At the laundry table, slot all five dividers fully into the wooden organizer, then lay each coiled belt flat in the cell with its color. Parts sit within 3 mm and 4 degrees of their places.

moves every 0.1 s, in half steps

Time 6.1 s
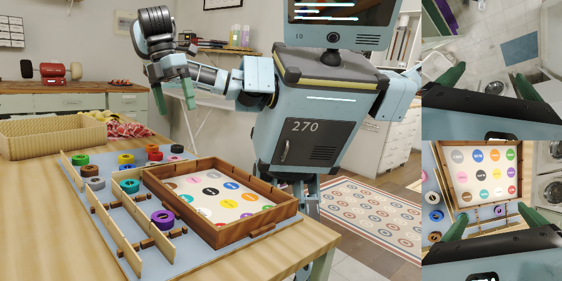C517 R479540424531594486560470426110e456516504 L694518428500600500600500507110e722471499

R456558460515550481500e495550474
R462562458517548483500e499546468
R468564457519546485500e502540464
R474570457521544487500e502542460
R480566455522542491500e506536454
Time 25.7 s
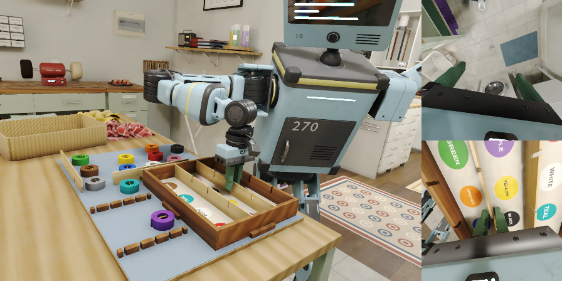C517 R521593434500600500420500440016e460529479 L694519428500600501600500507110e722471499

hold
R500498500
R500488500
R500474500
R500456502
R494446502
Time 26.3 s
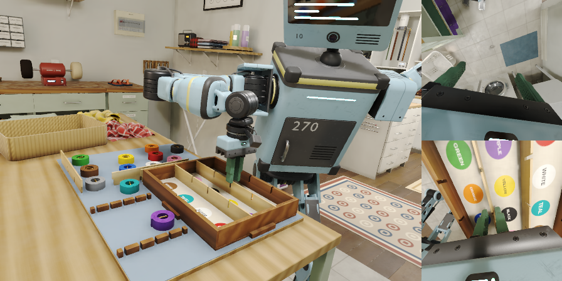C517 R521587434500600500420500440016e459528480 L694519428500600501600500507110e722471499

R462452506
R424466509
R395484515
R379496517e484520601
R373502518502500500500e490524595
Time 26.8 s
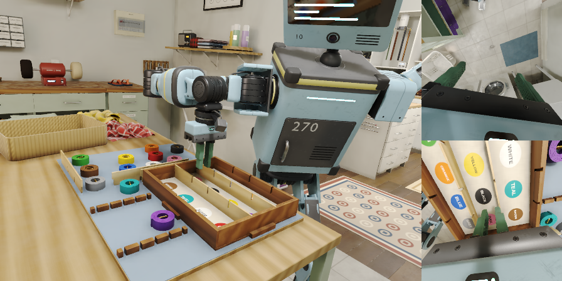C517 R496579437500600500420500440016e455530500 L694519428500600501600500507110e722472499

R375500518e498522582 Le502506500
R375498518500500500500e499516568
R373500516e502512556
R373502516e502508542
R373502516e501506528
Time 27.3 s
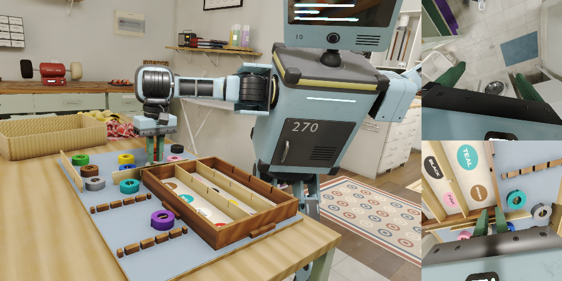C517 R460579442500600500420500441016e455534517 L694518428500600500600500507110e722472499

R373502516e501504516
R375502516500500500500e500502504
R373500516e500498494
R372500514e497494480
R372500514e495490468
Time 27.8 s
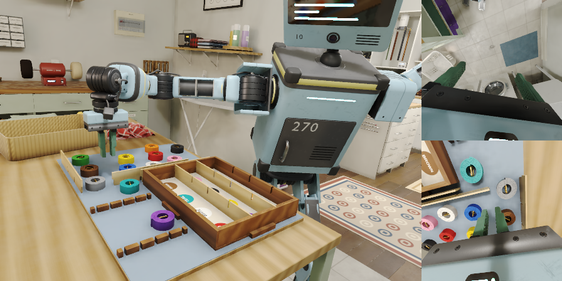C517 R429579447501600500420501441016e455534518 L694519428500600501600500507110e722472499

R374502514e496488456
R384508511e496486448
R402518506e499486442
R438526503e500492458
R470528499
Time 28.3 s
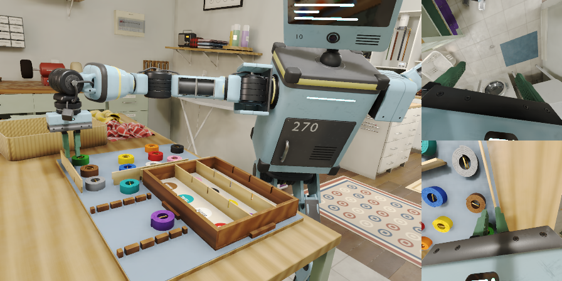C517 R400584451500600501420501441016e455531505 L694519428500600501600500507110e722472499

R490518496
R498508496
hold
R502502498
hold
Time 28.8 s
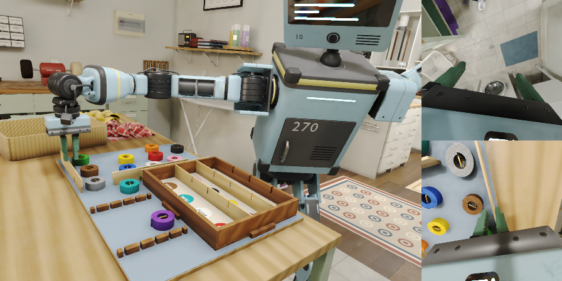C517 R400586450500600501420500440016e455531504 L694519428500600501600500507110e722472499

hold
R498506498
R498514496
R498524496
R500530498
R500528500
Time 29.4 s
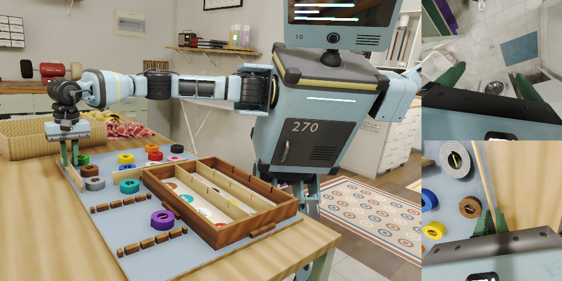C517 R400591450500600501420500440016e455531503 L694519428500600501600500507110e722472499

R500522500
hold
R500502500
R500500500
hold
R500500500500500500484
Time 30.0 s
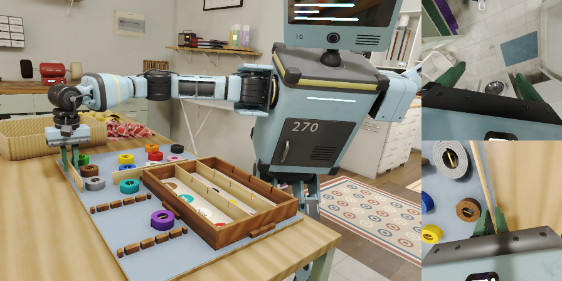C517 R400594450500600501420500440016e455531503 L694519428500600501600500507110e722472499

hold
hold
hold
R500498500
R500484500
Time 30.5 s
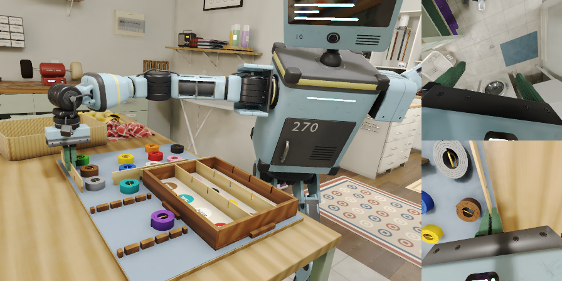C517 R400593450500600501420500440003e455531503 L694519428500600501600500507110e722472499

R500466500
R500440500
R508424500500496500500
R540432500500482500500
R578450499500464500500e498514556
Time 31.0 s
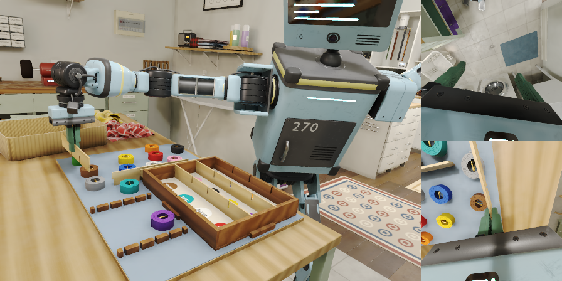C517 R403578449499600501423500436003e455530506 L694519428500600501600500507110e722472499

R604472495500452500500e501518560
R618492493500446500500e502516554
R626502490500442498500e504512544
R634504490500440498500e505512532
R636502490500438498500e503510520
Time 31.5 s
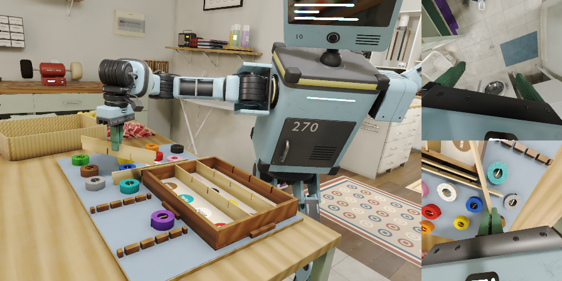C517 R439575447498600500470499405003e456535520 L694519428500600501600500507110e722472499

R638502492502438498500e502506508
R638502492502438498500e500500496
R638502490500436498500e497496484
R636500490500438498500e497492470
R636502490502438498500e494490456
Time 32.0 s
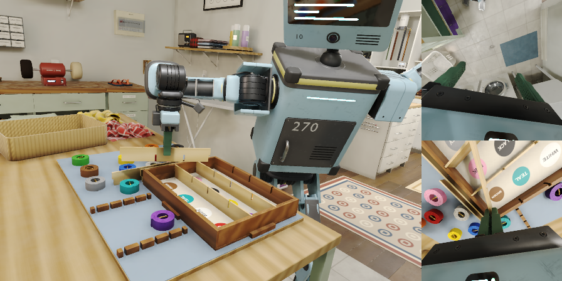C517 R476574444498600499528500404003e456534518 L694518428500600501600500507110e722472499

R630506490502442498500e496488446
R618510493502446498500
R584518494502462498500
R546526498500480498500
R520522499500492498500
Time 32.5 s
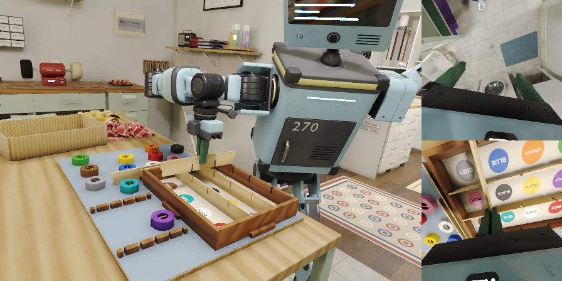C517 R498579443499600500559500419003e455531506 L694519428500600501600500507110e722472499

R506512500
R500506498
hold
hold
R500502500
R500508500
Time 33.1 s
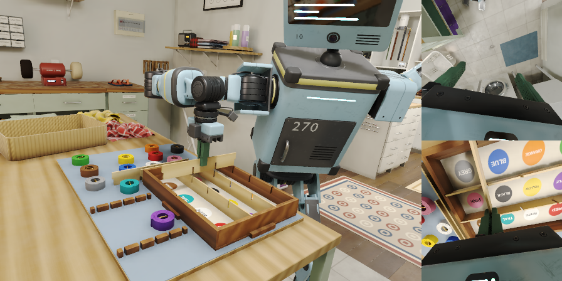C517 R498580443500600500559500420003e455531506 L694519428500600501600500507110e722472499

R500520500498500502500
R498530500496500504500
R498528500
R500522500
R502514502
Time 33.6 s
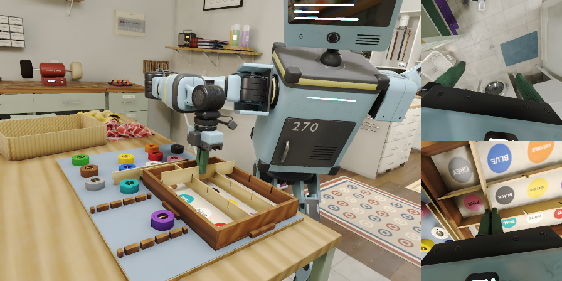C517 R498586443498600498560500420003e455531506 L694519428500600501600500507110e722472499

R504506502
R502506500502500498500
R500510500504500496500
R498516500504500496500
R498522500
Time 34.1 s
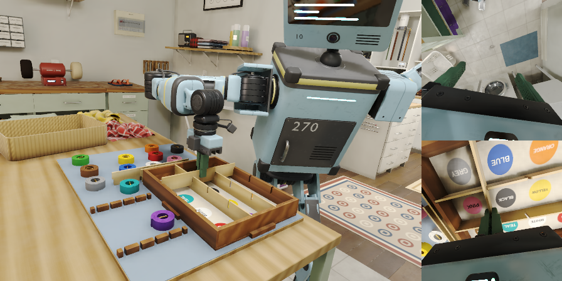C517 R499589443500600500560500420003e455531506 L694519428500600501600500507110e722472499

R500520498
R500516500
R500510500
hold
hold
R500504500500500500513
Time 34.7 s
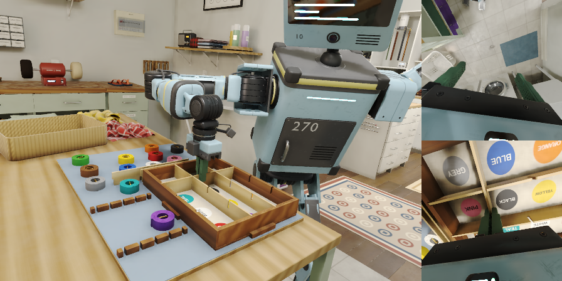C517 R498592443500600500560500420003e455531506 L694519428500600501600500507110e722472499

hold
hold
hold
R500492500
R500482500
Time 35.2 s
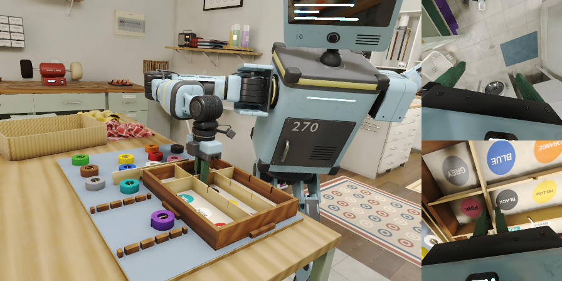C517 R498592443500600500560500420016e455531506 L694519428500600501600500507110e722472499

R500466500
R500448502
R480444503
R444456504e500510536
R410474510e500516552
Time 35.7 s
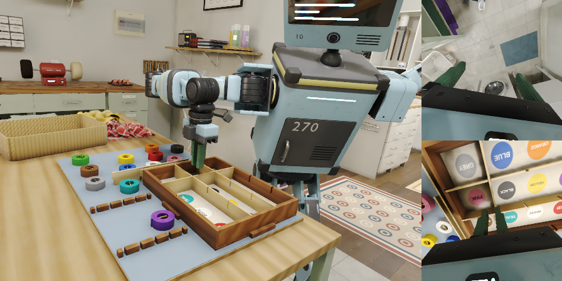C517 R493580443500600500560500420016e455532510 L694519428500600501600500507110e722472499

R386488513e503518560
R374498512e504512554
R370502512e504510542
R378506511e505508528
R390516511e503506518
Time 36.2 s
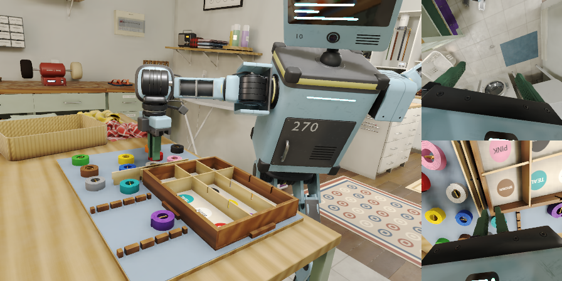C517 R460579447500600500559500420016e456535523 L694519428500600501600500507110e722472499

R416524508
R452530504
R482526501
R496514500
R500506500
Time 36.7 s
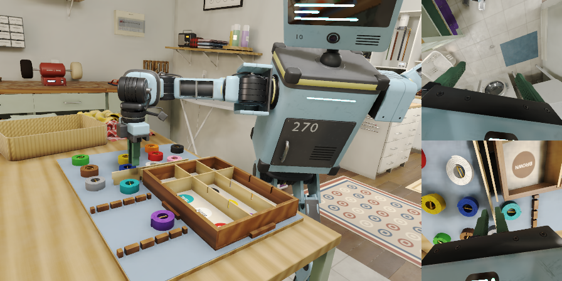C517 R447585448500600500560500420016e456535524 L694519428500600501600500507110e722472499

hold
hold
hold
R500508500
R500516500
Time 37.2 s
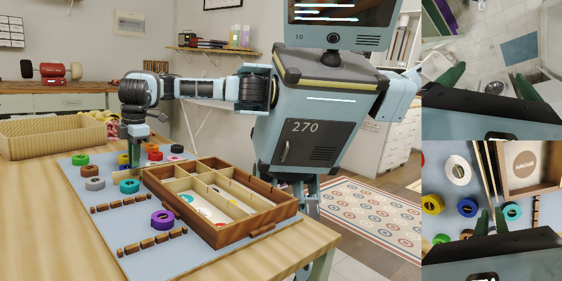C517 R447586448499600501560501420016e457535524 L694519428500600501600500507110e722472499

R500526500
R500532498
R500528498
R500522500
hold
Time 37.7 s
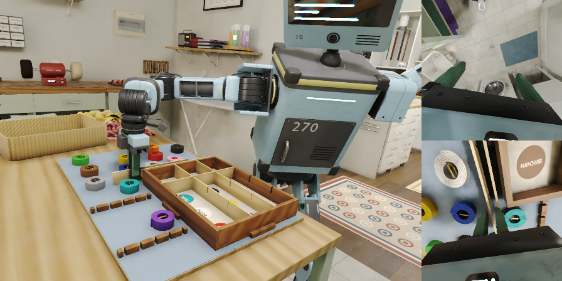C517 R447593448499600501560501420016e456535524 L694519428500600501600500507110e722472499

hold
hold
R500500500498500500484
Re498508502
hold
hold
